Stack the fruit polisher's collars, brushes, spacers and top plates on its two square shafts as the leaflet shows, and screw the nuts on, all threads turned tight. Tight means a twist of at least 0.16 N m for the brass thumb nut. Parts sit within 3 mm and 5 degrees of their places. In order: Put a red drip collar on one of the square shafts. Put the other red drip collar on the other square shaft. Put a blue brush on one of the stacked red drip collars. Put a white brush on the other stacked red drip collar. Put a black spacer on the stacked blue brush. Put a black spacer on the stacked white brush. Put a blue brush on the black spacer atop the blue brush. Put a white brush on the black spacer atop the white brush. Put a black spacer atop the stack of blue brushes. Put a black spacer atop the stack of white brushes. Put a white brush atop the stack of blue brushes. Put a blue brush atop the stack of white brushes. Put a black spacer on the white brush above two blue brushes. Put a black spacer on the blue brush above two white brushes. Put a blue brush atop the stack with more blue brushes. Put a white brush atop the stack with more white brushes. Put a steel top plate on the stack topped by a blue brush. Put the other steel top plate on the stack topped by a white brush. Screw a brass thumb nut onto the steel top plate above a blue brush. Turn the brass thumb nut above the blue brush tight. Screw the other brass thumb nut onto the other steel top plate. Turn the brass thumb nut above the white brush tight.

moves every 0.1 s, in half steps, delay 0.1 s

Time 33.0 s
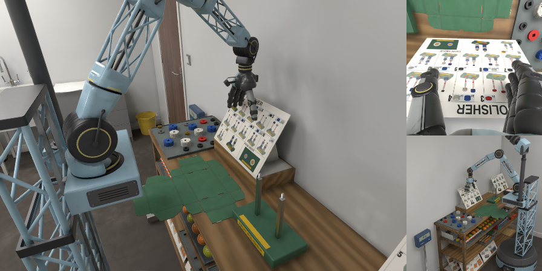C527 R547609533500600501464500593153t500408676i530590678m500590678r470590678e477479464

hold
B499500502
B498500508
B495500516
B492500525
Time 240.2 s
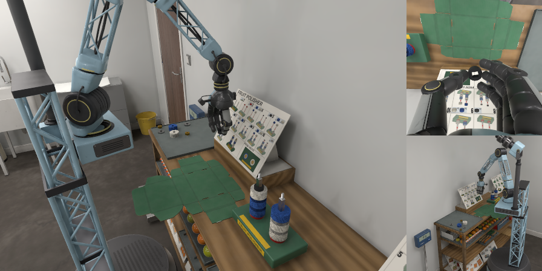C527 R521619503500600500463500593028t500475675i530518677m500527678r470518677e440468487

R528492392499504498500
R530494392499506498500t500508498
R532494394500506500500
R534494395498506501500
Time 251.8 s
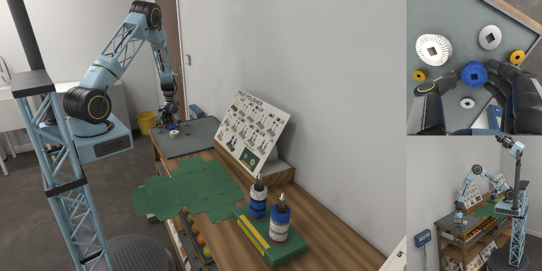C527 R445674639500600500430500572054t500461676i530536678m500538679r470536677e438506578

R502484499t500509498m500493499
R503468493t500509498i500496499m500490498r500496500
R514452470500502500500m500488498
R527444442500506500500i500497500
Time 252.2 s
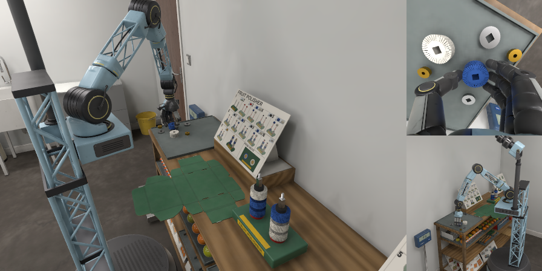C527 R446669637500600500431500572052t500464675i530532677m500539679r470532677e438504576

R539444420500508500500r500498500
R544452410498508501500
R546460406498508501500
R548464405498508501500
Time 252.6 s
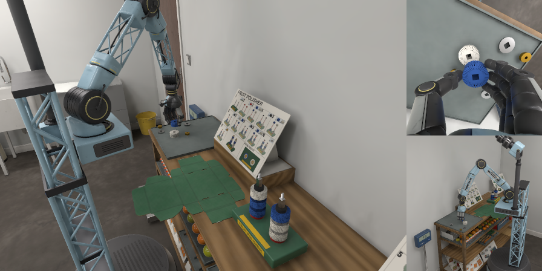C527 R455658618500600500435500576052t500464675i530530677m500539679r470530677e441490558

R549464402498506501500
R549466402498506501500
R547468403500508500500
R547470403500508500500t500507499
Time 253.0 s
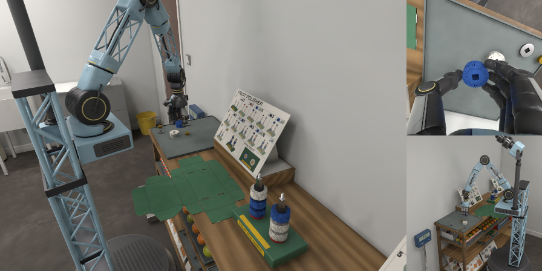C527 R464651600500600500438500579052t500464675i530530677m500539679r470529677e443484546

R549470402498508501500
R550472401498508501500
R549472402498508501500
R547472403498506501500m500489498
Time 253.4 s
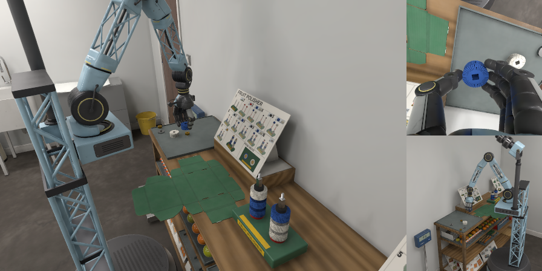C527 R475645579500600501443499582052t500464676i530530677m500539679r470529677e445477530

R549474402497506499500t500506499m500490498r500501500
R549474402499508498500
R549474402500508500500i500501500
R548474400498508501500m500489498
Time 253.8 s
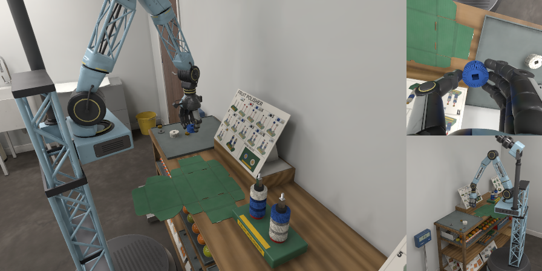C527 R485639558500600501447500585052t500464676i530530677m500539679r470530677e444472515

R548476400498508501500
R549476402500508500500t500507499
R549476402499508498500i500499500
R548476400497508499500m500488498r500499500
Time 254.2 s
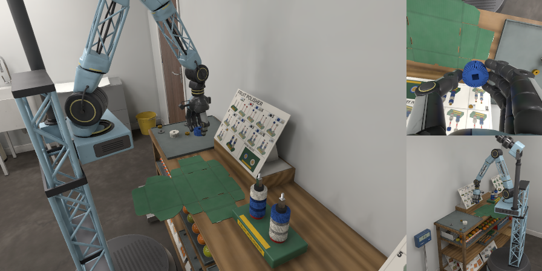C527 R497633534500600501453499588052t500464676i530530677m500539679r470530677e442469499

R549476402498506501500
R549476402500506500500m500490498
R550478401500508500500t500506498i500501500r500501500
R549478402497508499500t500505499m500491499
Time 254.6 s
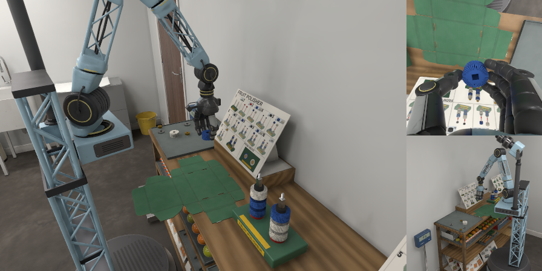C527 R506629516500600501457499590052t500464676i530530677m500539679r470530677e441468491

R549478402497508499500
R548480400500508500500t500506499m500489498
R549480399500508500500t500507499
R549480399499508498500i500499500r500499500
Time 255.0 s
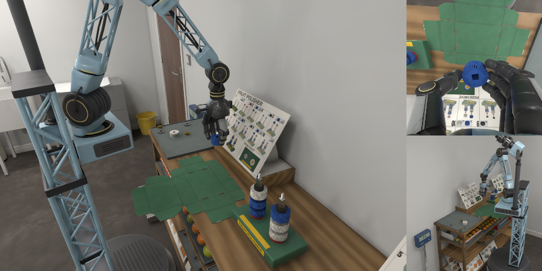C527 R518624492499600501463499593052t500464676i530530677m500539679r470531677e442469480

R549478402499508498500e510508475
R549478402497508499500e513510472
R550480401498506501500m500490498e517514468
R549484399500506500500
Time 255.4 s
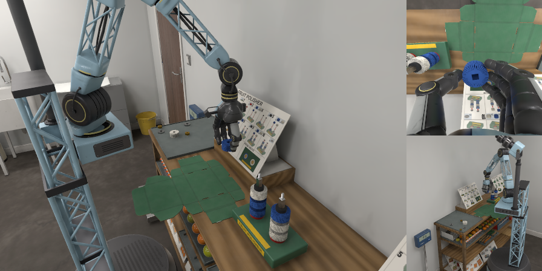C527 R527620474500600500467500594052t500464676i530530677m500539679r470530677e443470475

R549484399499508498500t500505499i500501500m500491498r500501500
R548484400499508498500
R550484401499508498500t500504499
R549488402497508499500
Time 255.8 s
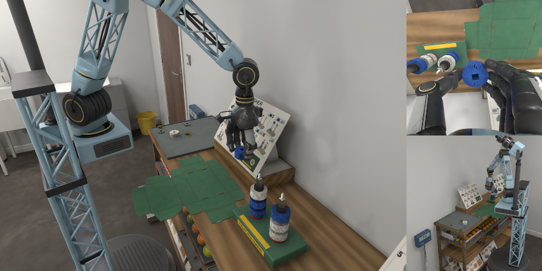C527 R539616450500600501473499596052t500464676i530530677m500539679r470531677e450476465

R544490410497506499500t500506499m500489498
R538496423500506500500t500508498i500499500r500499500
R528502444m500489498
R516508466
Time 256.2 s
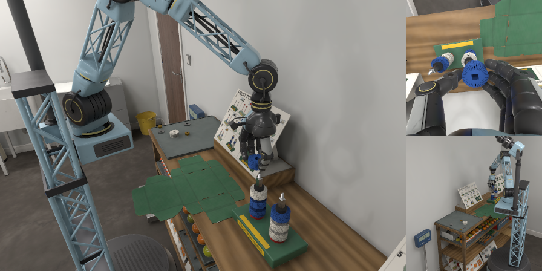C527 R548615433499600501477499597052t500464676i530530677m500538678r470530677e455481457

R506506487
hold
hold
R500510500499500498500t500507499m500490498
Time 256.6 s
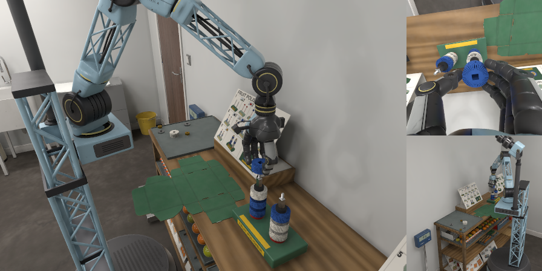C527 R548616431500600500477500597052t500464676i530530677m500539678r470530677e456482457

R500520500
R500528500497500499500
R500530500t500506499i500501500r500501500
R498526501m500491499
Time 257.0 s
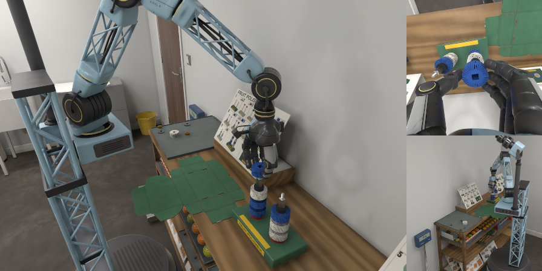C527 R548620431500600499477501597052t500464676i530530677m500539678r470530677e457483456

R498522501
R500518500m500489498
R500520500
R500530500
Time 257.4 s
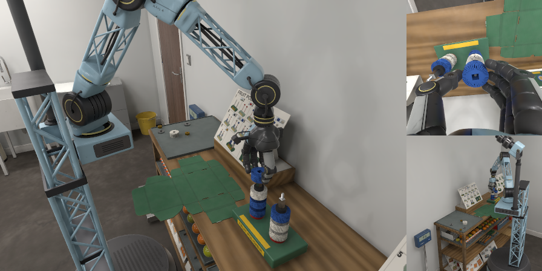C527 R548625431500600499477501597052t500464676i530530677m500539679r470531677e460485456

R500538500
R500532500
R500520500
hold
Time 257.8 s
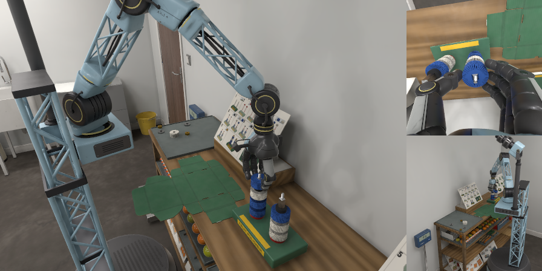C527 R548632431500600499477501597052t500464676i530530677m500539679r470531677e463488454

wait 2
Rt500505499m500492499
Rt500502500m500497500
R500498500t500499500m500501500
R500496500i500501500r500501500
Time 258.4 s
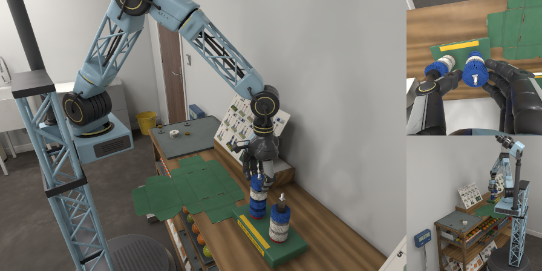C527 R548632431500600499477501597054t500463676i530530677m500540679r470531677e463488454

R500484500t500499500i500502500r500502500
R498468501t500499500i500502500m500501500r500502500
R491444513t500496500i500504500m500503500r500504500
R485432529500496500500t500493499i500509500m500506499r500509500
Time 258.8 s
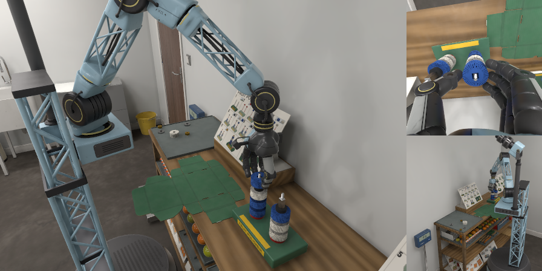C527 R548628431500600499477501597056t500462676i530532677m500541679r470532677e461487455

R471446559501492502500t500491500i500511501m500508500r500511501
R457474585501490502500i500509501m500505500r500509501
R449494597500490500500t500496500m500501499
R447502598500490500500i500503500m500498499r500503500
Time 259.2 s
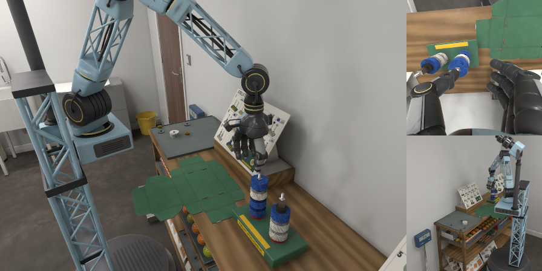C527 R541619445501600499472501596071t500454676i530543678m500548679r470543678e453479462

R447506598501490502500m500497500
R449510597501490502500
R449512597501488502500m500499500
R449512597501488502500
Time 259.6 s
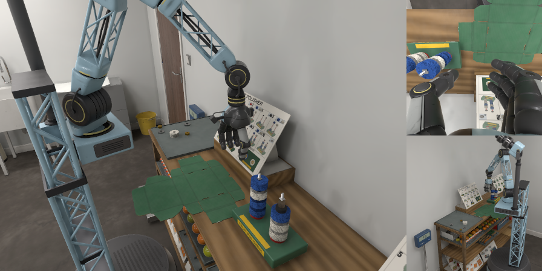C527 R528621468501600499463501593069t500453676i530545678m500545678r470545678e445471473

R449514597501490502500
R449514597501490502500
R449516597501488502500
R449516597500488500500
